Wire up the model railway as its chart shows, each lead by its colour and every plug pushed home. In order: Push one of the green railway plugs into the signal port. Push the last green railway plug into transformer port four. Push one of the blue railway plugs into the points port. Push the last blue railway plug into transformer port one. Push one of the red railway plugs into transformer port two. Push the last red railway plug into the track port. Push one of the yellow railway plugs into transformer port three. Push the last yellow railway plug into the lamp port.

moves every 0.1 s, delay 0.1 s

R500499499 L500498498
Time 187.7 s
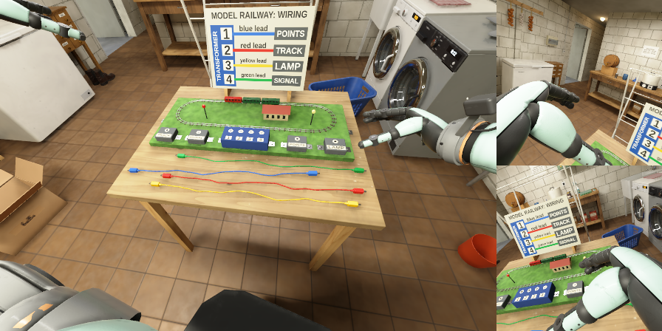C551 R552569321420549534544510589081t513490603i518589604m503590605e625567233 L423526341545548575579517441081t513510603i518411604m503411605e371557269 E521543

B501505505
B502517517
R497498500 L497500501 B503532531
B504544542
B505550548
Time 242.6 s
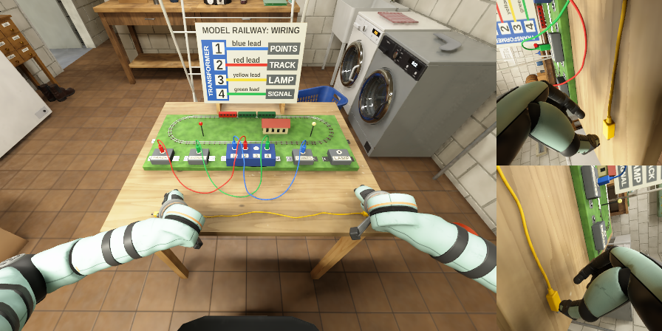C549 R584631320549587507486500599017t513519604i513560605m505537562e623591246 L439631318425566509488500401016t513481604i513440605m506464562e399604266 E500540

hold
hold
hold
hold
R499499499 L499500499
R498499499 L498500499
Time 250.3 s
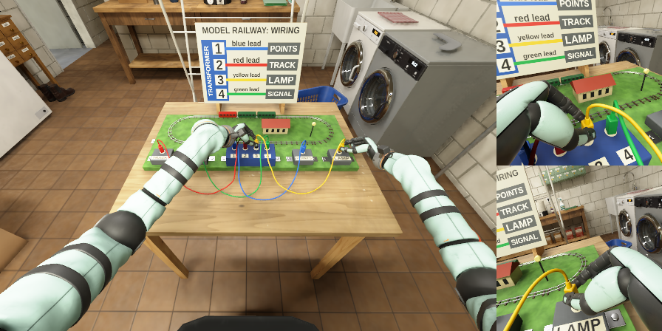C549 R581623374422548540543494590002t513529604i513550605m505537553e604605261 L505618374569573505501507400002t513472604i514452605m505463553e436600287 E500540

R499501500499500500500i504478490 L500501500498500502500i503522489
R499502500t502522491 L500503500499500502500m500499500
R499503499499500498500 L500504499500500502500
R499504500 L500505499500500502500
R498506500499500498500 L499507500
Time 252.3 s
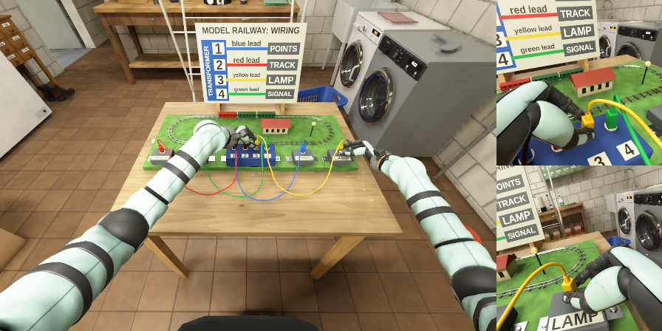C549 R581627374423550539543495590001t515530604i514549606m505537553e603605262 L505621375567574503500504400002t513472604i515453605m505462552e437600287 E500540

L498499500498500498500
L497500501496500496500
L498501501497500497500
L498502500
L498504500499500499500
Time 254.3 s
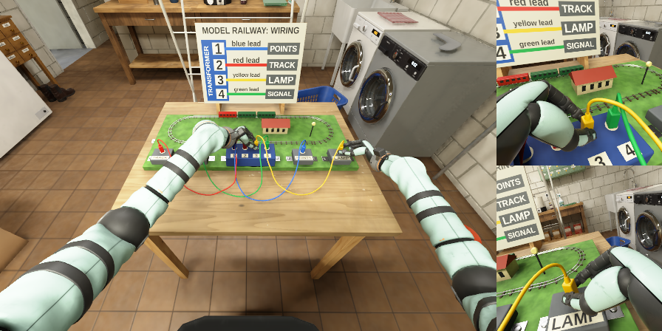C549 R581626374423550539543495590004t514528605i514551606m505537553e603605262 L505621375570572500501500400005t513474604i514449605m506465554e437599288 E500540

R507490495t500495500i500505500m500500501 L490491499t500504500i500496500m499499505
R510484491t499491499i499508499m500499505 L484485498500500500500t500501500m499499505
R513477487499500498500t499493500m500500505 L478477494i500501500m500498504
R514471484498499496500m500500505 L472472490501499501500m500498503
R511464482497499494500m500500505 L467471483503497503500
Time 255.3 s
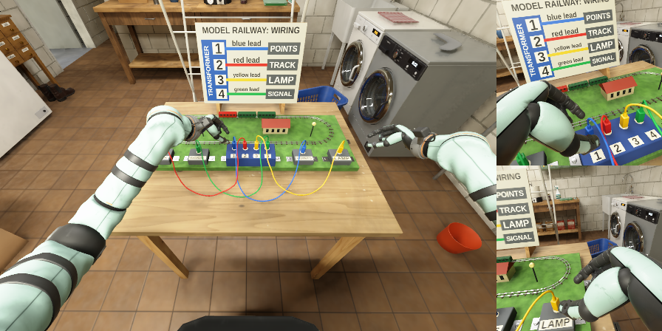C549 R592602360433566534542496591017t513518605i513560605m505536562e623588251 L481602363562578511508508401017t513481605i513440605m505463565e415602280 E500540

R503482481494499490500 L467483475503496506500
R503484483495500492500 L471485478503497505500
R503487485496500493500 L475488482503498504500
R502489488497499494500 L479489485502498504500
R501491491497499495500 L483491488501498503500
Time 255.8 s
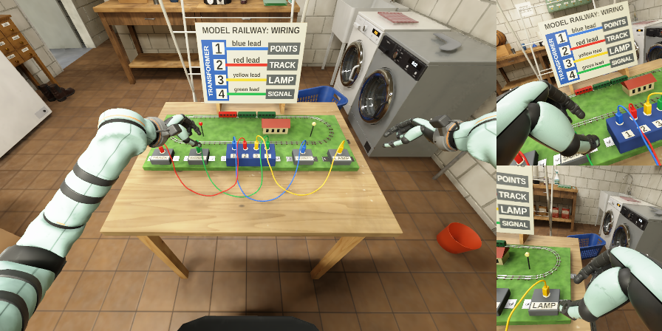C549 R594594350446580527541497591017t513518605i513560605m505536562e629575247 L464594351553582521513516402017t513481605i513441605m505463563e401601272 E500540

R501493493498500496500 L488494491501499502500
R500496496499500498500 L493497495
hold
L499498499
hold
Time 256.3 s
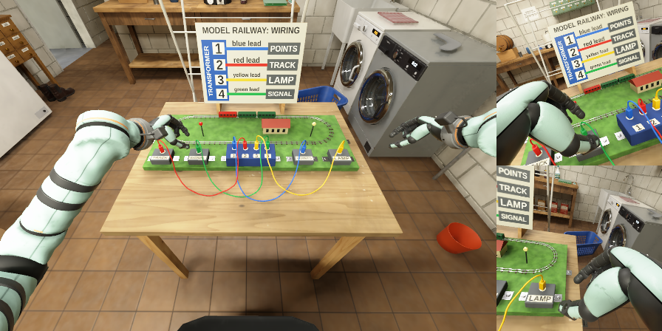C549 R595591347451584524541497591017t513518605i513560605m505536562e631570246 L458591348550584523515518403017t513481605i513441605m505463563e396599269 E500540

R499498498
hold
R499500501 L503499501500500501500
R498503505499499499500 L510500506499500504500
R497506508499499498500 L518502512497501506500
R497509511499500497500 L526503517496502508500
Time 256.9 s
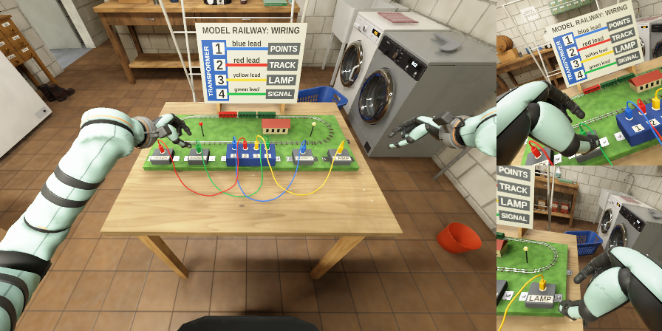C549 R595592349451584523540498592017t513518605i513560605m505536562e630572249 L461592350546586522514517402017t513481605i513441605m505463563e400597274 E500540

R497511514498499497500 L531503520495502511500
R496512517498499497500 L535503523495503512500
R496513518498499496500 L538504524495503513500
R495514518498499496500 L540504525494503514500
R493515518498499496500 L539506524494503513500
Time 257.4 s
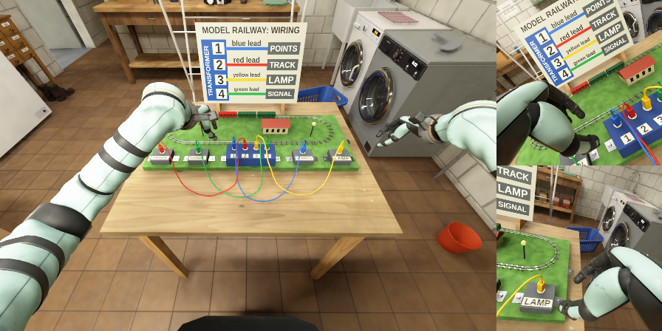C549 R593600358456588519538499592017t513518605i513560605m505536562e624577259 L479595362527596510506509401017t513481605i513441605m505463563e420587292 E500540

R491516520498499495500 L536509523495503512500
R488517520499499495500 L529513519497502510500
R485518519499499496500 L521517513498501507500
R484516515499500496500 L512520508499501504500
R485514511499500497500 L506519505
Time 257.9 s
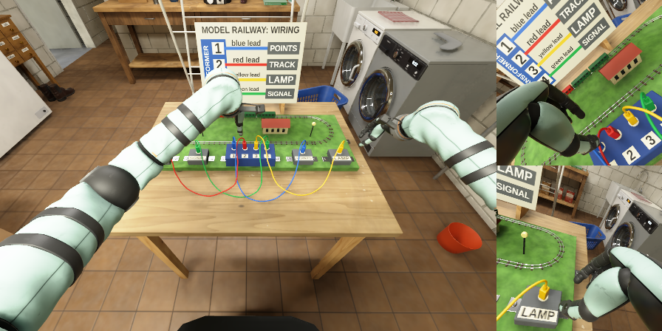C549 R588610368462591514536500593017t513518605i513560605m505536562e616581268 L494602372509600500501500400017t513481605i513441605m505463563e438579298 E500540

R488511507 L503517502501500501500
R492508504500500499500 L501513500
R495504502 L501507498500500500500
R497501500 L499502498
hold
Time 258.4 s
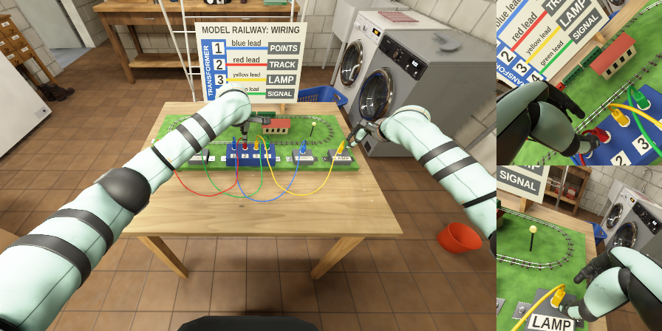C549 R583617372465593513536500593017t513518605i513560605m505536562e611584273 L497611374507600500500500400017t513481605i513441605m505463563e442581298 E500540

hold
L499498499
R498500499t500506500i500497500 L499501499t500495500i500505500
R495504500 L498507499
R494507501t500505500i500497501 L498509499t500495500i500506500
R494506502t500505500i500496501 L498508499t500496500i500506500
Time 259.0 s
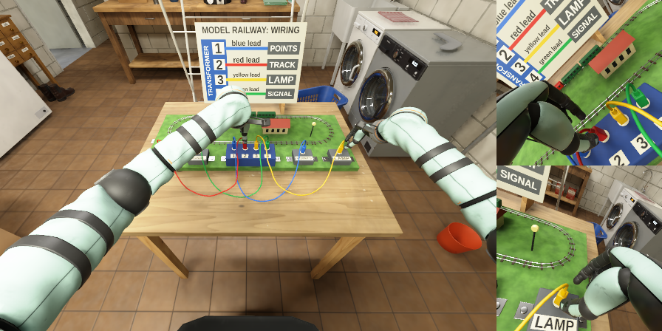C549 R581619373465593513536500593012t513523605i513558605m505536562e609585274 L496614374507600500500500400011t513477605i513445606m505463563e441582297 E500540

R496504501t500505500i500495500 L498505498t500496500i500506500
R497502500t500505500i500493500 L498502498t500496500i501506500
Rt499505500i500493500 L499500498t500495500i501506500
Rt499505500i500494500 Lt500495500i500501500
Rt500502499i500496499 Lt500499500i500503499
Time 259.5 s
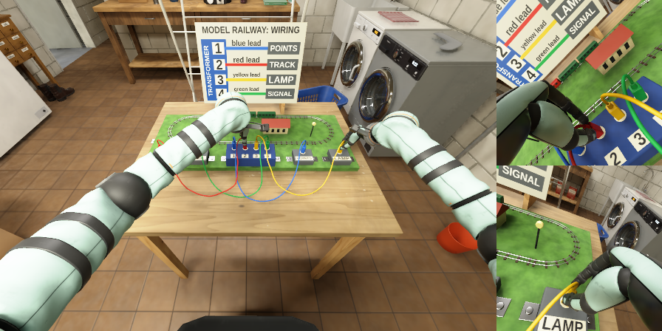C549 R580621374465593513536500593003t513529605i513551606m505536562e608586274 L496616374507600500500500400003t513473605i514451606m505463563e441583297 E500540

Rt501506498i502492497m500500499 L499500499t500495498i501509497m500500498
Rt501511496i502487495m500500497 Lt500494498m500500497
Rt501510496i502490496 Lt501492497i502509497
Rt500506498i500495499m500500497 Lm500500497
Rt500506498i501494498m500500497 Lt500493498
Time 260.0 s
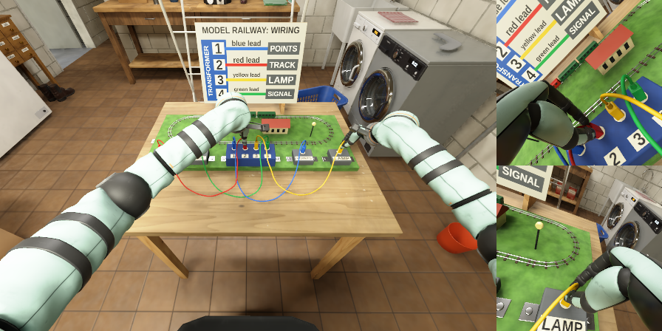C549 R580621374465593513536500593000t514532604i514546605m505537559e608586274 L496616374507600500500500400000t513471604i514454606m505463560e442583297 E500540

Rt500507498i501493498 Lm500500498
Rt500508498i501492497m500500498
Rt501509497i502490496 L499500499
R498500498500500500500t501511496i502489496 L499500500
R498501498t501512496i502488495m500501499
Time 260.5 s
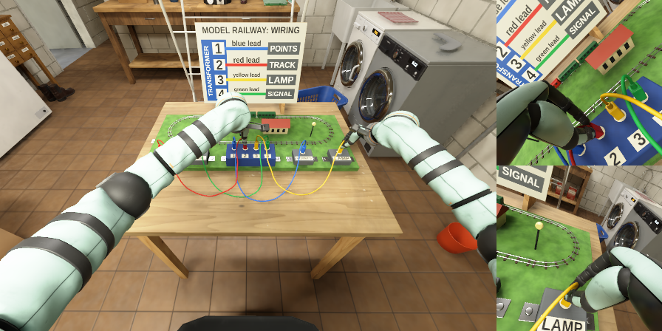C549 R580621374465593514536500593000t514533604i514546605m506537556e608586275 L496616374507600500500500400000t513471604i514454605m505463558e442583297 E500540

R499502499t500513495i502487494 L499501500
R499503499t501513495i503485494m500500499 L499503500
R499504498t501514494i503484493m500500499 L499504499t500493498i500507498
R499504499t501515494i501483493m500500498 L499505499t501492497i501508497
R499504500 L499505499t500491497i501509497m500500499
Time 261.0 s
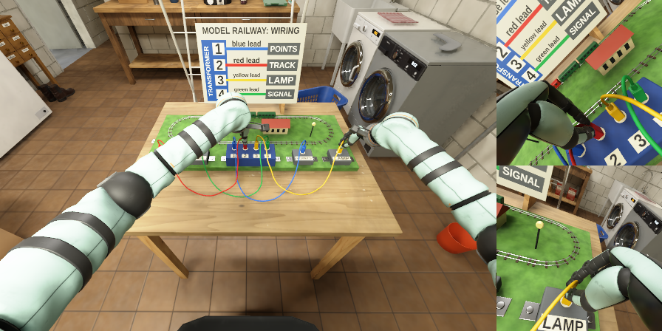C549 R580621374465592514536499593000t512536603i516546605m506537554e608587275 L497617375507600501500501400000t513470604i514456605m505463558e442583298 E500540

R500505499t502514494i501482491 L499506499t501490497i502510496
L499506499499500500500t501489496i502511495m500500498
Lt501487496i502512495
hold
Rt502515494i503482492m500500499 Lt500486495i501513494m500500499
R501504498t501510496i502487494m500500501 L500504499t500490497i500509496m501500500
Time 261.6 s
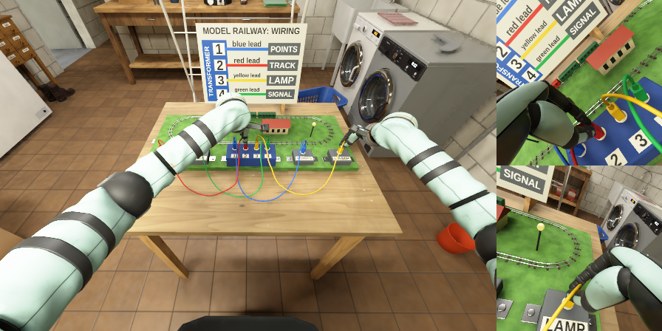C549 R580621375465592515536499593000t513535603i514546605m506537554e608587275 L497617376507600501500501400000t514470604i516457605m505463556e443583298 E500540

R500502499t500497500i500500499m500500503 L499502499t499501499i499497499m500501504
R499500499t500486501i499511500m500499507 L499501499t499510500i498486500m500500505
R499499498t500484501i499514500m500499504 L499499499t499511501i498484501m499500505
R499498499t499484501i498515501m500500502 L499498499t499512501i497482501m500500502
R499495499t500493500i499508500m500500502 L498496499t500506500i499492500m500500502
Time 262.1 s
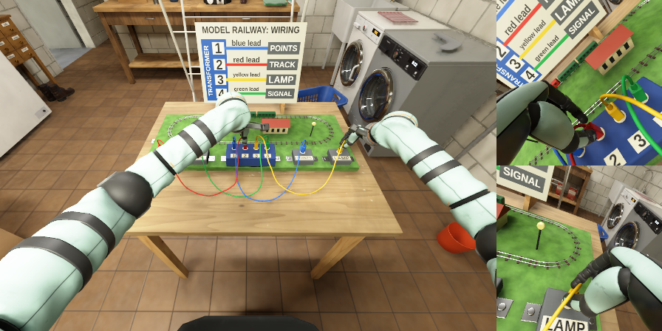C550 R580621374465593513536500593012t513523604i513557605m506536559e608586274 L496617375507600500500500400012t513478604i513444605m505463561e442582297 E500540

R502491497t500498500i500501500m500500504 L498491498t500502500i500498500
R506487495 L499485497t500499500i500501500
R510481493t500501500 L499476497i500502500
R514475490 L498469496
R515470485501500501500 L489465491502500497500
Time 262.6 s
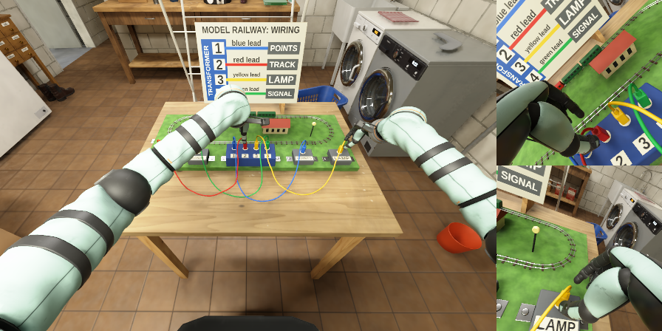C549 R583615372465593514536500593017t513519604i513560605m506536562e612582272 L496609374507600500500500400017t512481605i513440605m505463562e441579298 E500540

R515468479502500502500 L479465484504500493500e469502498
R511472475502500504500 L468472476505500490500
R508477474502500505500 L460482471506500488500
R506481474503500505500 L457489469507500486500
R506483475503501505500 L458493469507500486500
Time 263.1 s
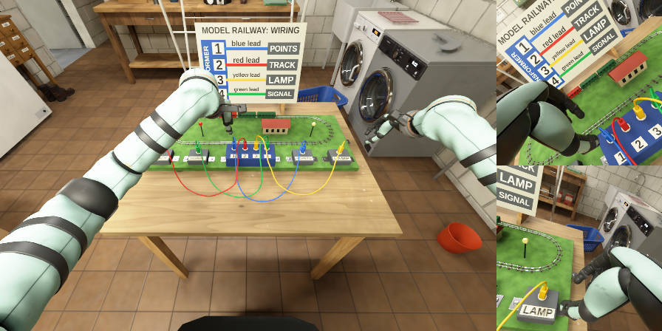C549 R590601362460590517536498593017t513519604i513560605m506536563e621577263 L484595365521597509501509400016t512481605i513440605m505463562e423585294 E500540

R507484477503501505500 L461495472506500487500
R506486479502500505500 L465496475505500489500
R504488482502500504500 L470496478504500490500
R503489485502500503500 L475497481504500491500
R503491488501500502500 L480498486503499494500
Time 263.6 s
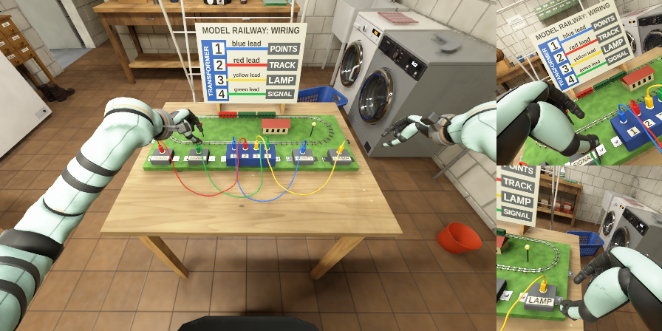C549 R593594351453585523538496593017t513519604i513560605m506536563e629572250 L465592352543588520505520402016t512481605i513440605m505463562e400596276 E500540

R502494491e502500493 L485498489502499495500
R501496494500500501500 L492499493501500497500
hold
L499499499
hold
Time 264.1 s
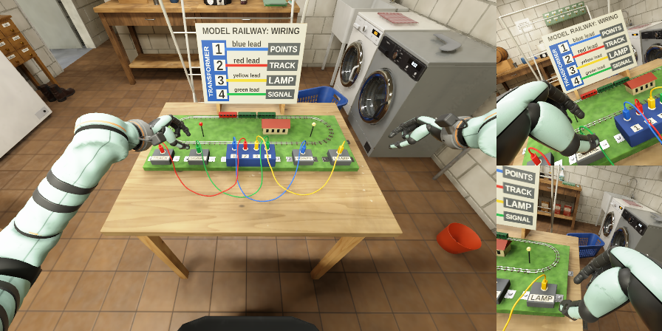C549 R594591347451584524538496592017t513519604i513560605m506536563e631571246 L459591347549584524507523403016t512481605i513440605m505463562e394599268 E500540

L499499499
hold
hold
hold
hold
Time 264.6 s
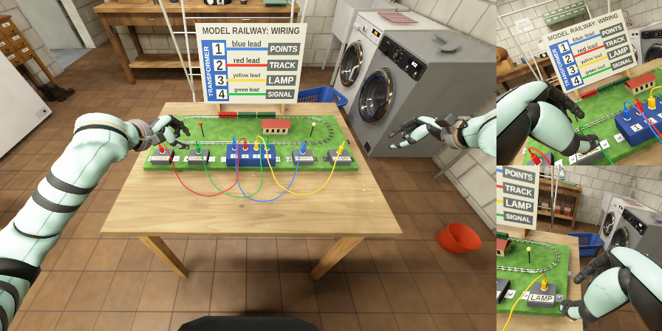C549 R594591347451584524538496592017t513519604i513560605m506536563e631571246 L459591347549584524507523403016t512481605i513440605m505463562e394599268 E500540

hold
hold
R499498499
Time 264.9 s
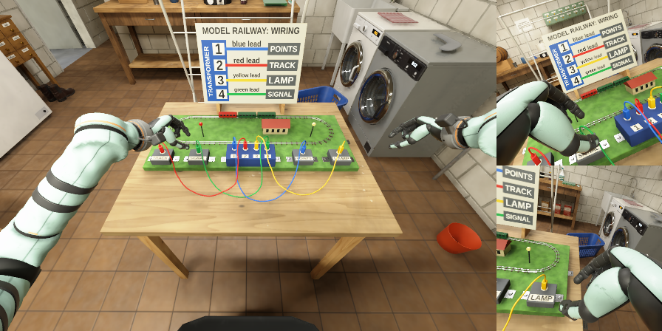C549 R594591347451584524538496592017t513519604i513560605m506536563e631571246 L459591347549584524507523403016t512481605i513440605m505463562e394599268 E500540

done
